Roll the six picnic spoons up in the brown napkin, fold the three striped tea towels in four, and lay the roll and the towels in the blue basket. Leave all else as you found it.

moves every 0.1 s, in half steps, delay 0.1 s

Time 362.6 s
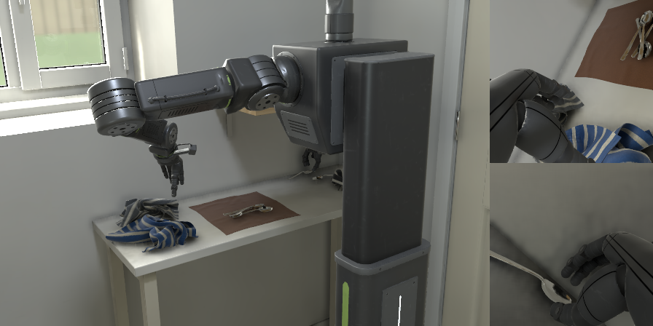C517 R561646727482595525445470578028t512519604i520560605m505560605r492534555l482532550e627584645 L453616591500600500495500400081t513510603i518411604m503410605r489410602l476412586e440544500

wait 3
R500500497
R499504499
R499506499
R499508499
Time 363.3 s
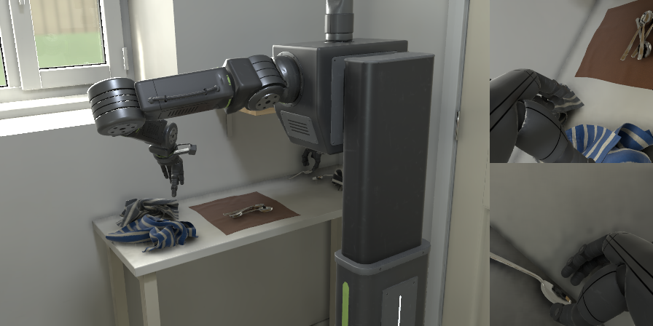C517 R561646727482595525445470578029t512519604i520560605m505560605r492534555l482532550e627585645 L453616591500600500495500400081t513510603i518411604m503410605r489410602l476412586e440544500

R500508497
R500508497
R500508497
R500508497
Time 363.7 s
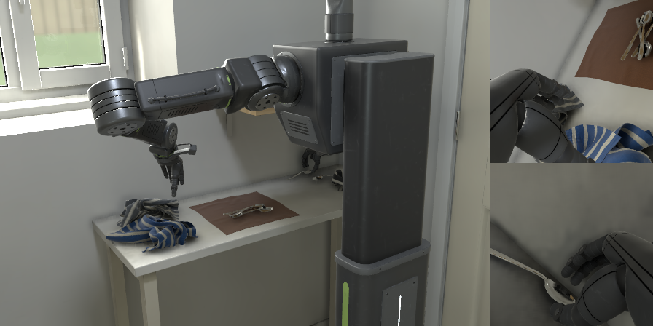C517 R560648727482595525445470578029t512519604i520560605m505560605r492534555l482532550e626585645 L453616591500600500495500400081t513510603i518411604m503410605r489410602l476412586e440544500

R499508499
R499508499
R499506499
hold
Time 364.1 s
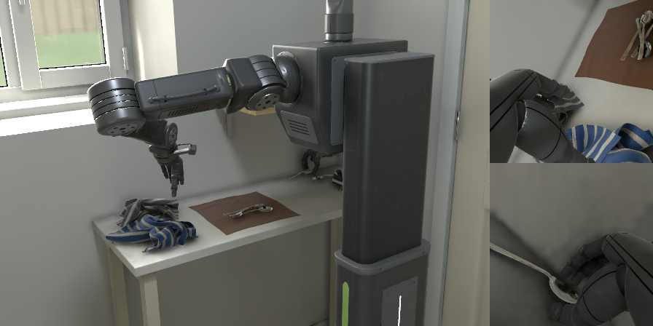C517 R560650727482595525445469578029t512519604i520560605m505560605r492534555l482532550e625586645 L453616591500600500495500400081t513510603i518411604m503410605r489410602l476412586e440544500

hold
hold
Rt501501501i500499500m500499500
R501502499t500504500i500495500m500495500
hold
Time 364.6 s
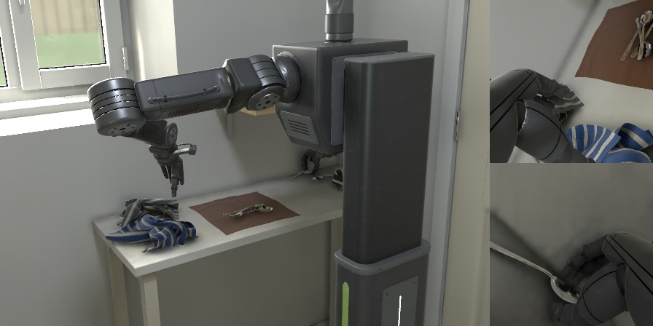C517 R560650727482595525445470578027t512520604i520560605m505560605r492534555l482532550e624586645 L453616591500600500495500400081t513510603i518411604m503410605r489410602l476412586e440544500

Rt500505500i500495500m500495500
Ri500495500m500495500
Rt500503500i500495500m500495500
R501500499t500503500i500495500m500495500
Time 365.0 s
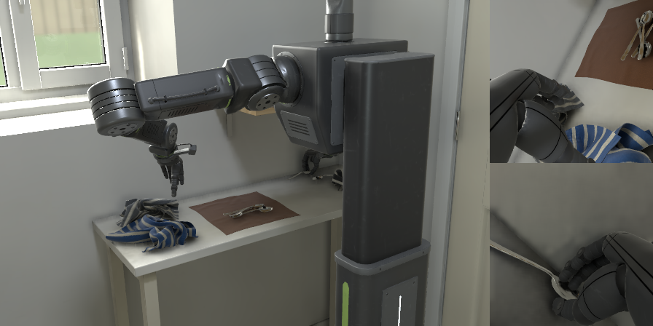C517 R560650727482595525445470578015t512525604i520553605m505553605r492534555l482532550e624586645 L453616591500600500495500400081t513510603i518411604m503410605r489410602l476412586e440544500

Rt500504500i500495500m500495500
Ri500495500m500495500
Rt500504500i500495500m500495500
Rt500504500i500494500m500495500
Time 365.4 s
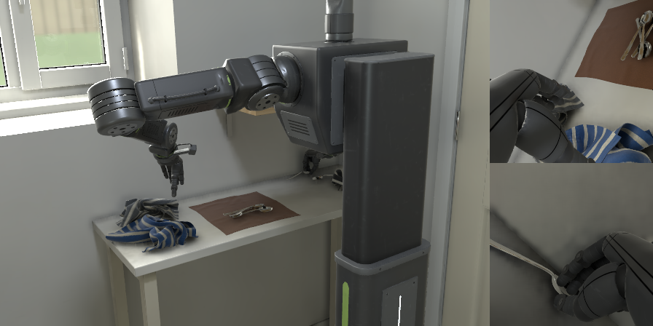C517 R560650727482595525445470578006t513529604i520547606m505547605r492534555l482532550e624586645 L453616591500600500495500400081t513510603i518411604m503410605r489410602l476412586e440544500

Rt500504500i500496500m500498500
Rt501504498i499497498m500498498
Rt501507498i498497498m500497498r500500499l500501499
Rt501508497i498496498m500495498r500500498
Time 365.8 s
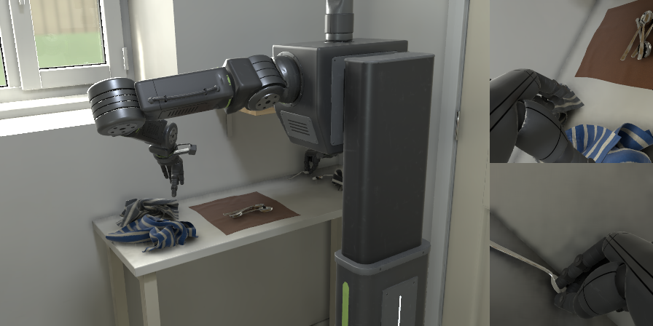C517 R560650727482595525445469578001t513530604i520544606m505544605r492534555l482532550e624586645 L453616591500600500495500400081t513510603i518411604m503410605r489410602l476412586e440544500

Rt500508498i499495499l500501498
Rr500500498
R501502499
Rt500510497r500501498l501500499
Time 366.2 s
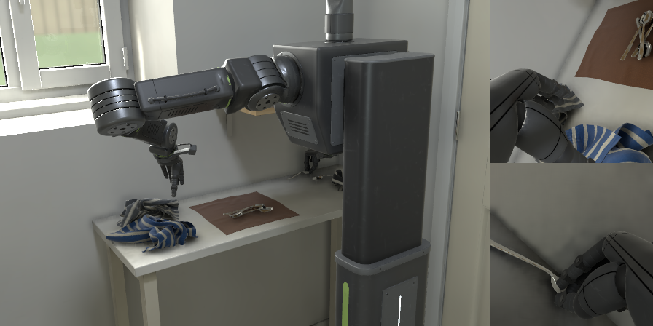C517 R560650727482595525445469578000t513531605i520543606m506543605r492534553l482533548e624586645 L453616591500600500495500400081t513510603i518411604m503410605r489410602l476412586e440544500

R500504497t500511496l500500498
hold
hold
R501504499500500500500t501512496i499495498m499495498r500500498
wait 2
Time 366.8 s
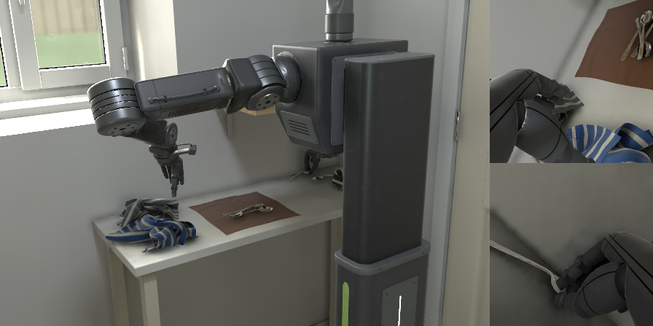C517 R560650727482595525445469578000t513531604i520543606m506543605r492535551l482533546e624586645 L453616591500600500495500400081t513510603i518411604m503410605r489410602l476412586e440544500

hold
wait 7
R500502497
R500500497
R500498497
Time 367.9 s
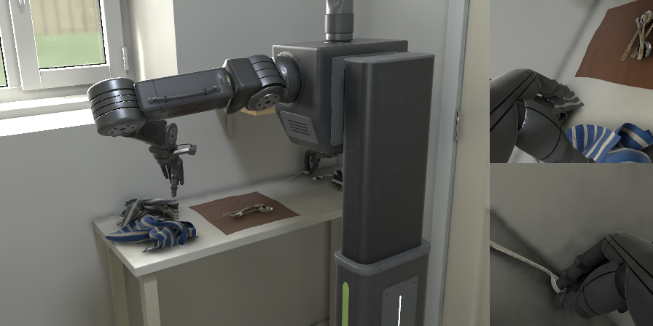C517 R560650727482595526445469578000t513531604i520543606m505543605r492535549l482533545e624586645 L453616591500600500495500400081t513510603i518411604m503410605r489410602l476412586e440544500

R500496497
R500494497t500513496l501501499
R502490496
R502488493t500514495i498494498m499494497r500501499
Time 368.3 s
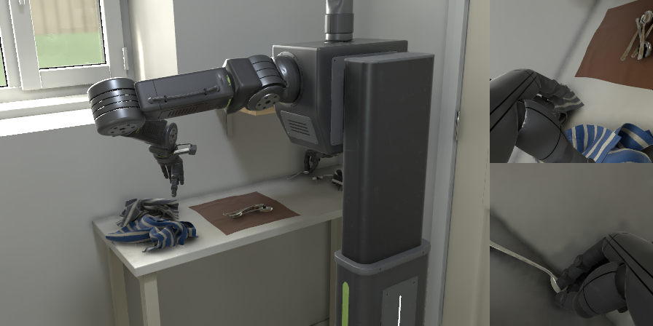C517 R560650727482595525445469578000t512532604i520543606m505543605r492535549l482534545e625586645 L453616591500600500495500400081t513510603i518411604m503410605r489410602l476412586e440544500

R502484490t500512496i499495498l500501499
R502482487r500501498
R502482484l500500499
R502480484l500500499
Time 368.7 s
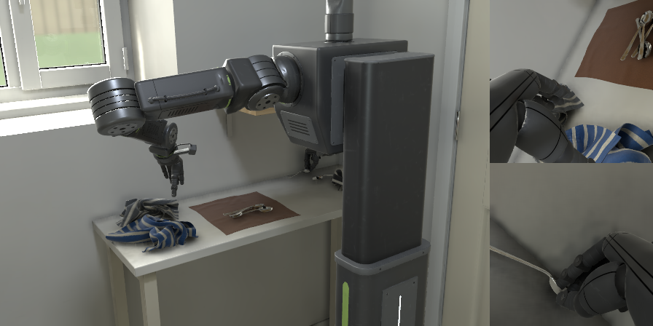C517 R560647725483595525445469578000t512532604i520543606m505544606r492536548l482535544e627586644 L453616591500600500495500400081t513510603i518411604m503410605r489410602l476412586e440544500

R502480484
R502480487
R502486490
hold
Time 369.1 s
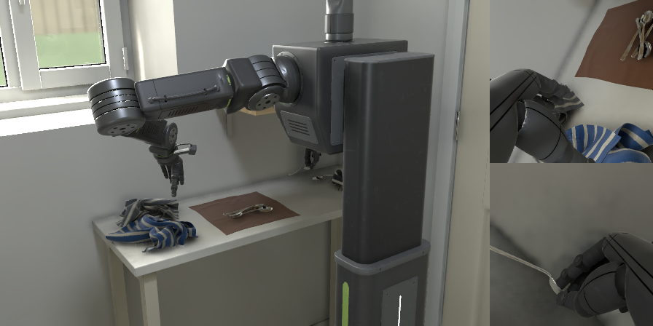C517 R560644723483595525445469578000t512532604i520543605m505544606r492536547l482535543e629586642 L453616591500600500495500400081t513510603i518411604m503410605r489410602l476412586e440544500

hold
hold
R487498469500504500500
R472494438499506501500
R461492415499508501500
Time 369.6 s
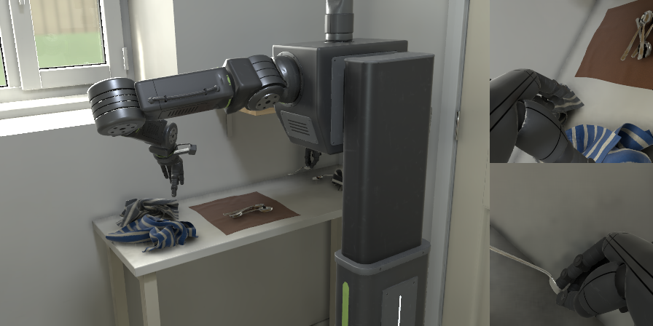C517 R560644722483595525445469578000t512532604i520543605m505544606r492536547l482535543e630586641 L453616591500600500495500400081t513510603i518411604m503410605r489410602l476412586e440544500

R461490413499510501500t501513495m500493496e504538455
R459492413497510500500t502514494i498494497m500492496e498538455
R460494414496510501500t502516493i498493497m499491495e494536456
R459494413496508501500t502517493e490538454
